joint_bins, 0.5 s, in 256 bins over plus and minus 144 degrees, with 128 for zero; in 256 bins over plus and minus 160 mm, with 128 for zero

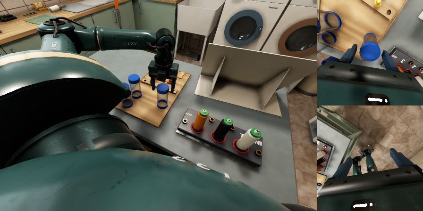R joints 0 122 12 124 -58 81 -122, 327 -336 294, 1 -1 -100, -38 -92 1, 110. L joints 76 80 -82 113 -95 85 -110, 383 386 120, 0 0 -100, 60 -80 0, 73. Torso joints 436. Base. Head 50 49. Camera 80 59 521, 42 50 -76, 76 -65 0

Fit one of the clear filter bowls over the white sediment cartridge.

128 128 128 128 128 128 128 255 128 128 128 128 128 128 128 109 128 128 128 128 128 128
